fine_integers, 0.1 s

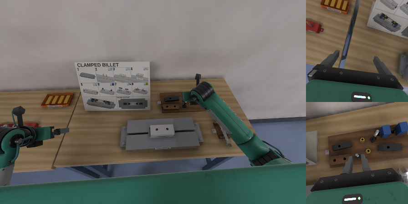R 594 -243 956, 52 -1 -86, 1 -100 1, 26. L 409 430 1003, 51 3 -86, 6 -100 0, 110. Base. Head -4 52. Camera 128 -5 1545, 61 -4 -79, -7 -100 0
59350,-24340,95581,30193,125,8380,2586,40937,42997,100318,-30111,-894,-8314,11000,0,0,0,-687,9071

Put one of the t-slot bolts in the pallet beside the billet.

60454,-24370,93689,30195,139,8395,2586,40958,43010,100315,-30118,-895,-8315,11000,10,7,2,-664,9066
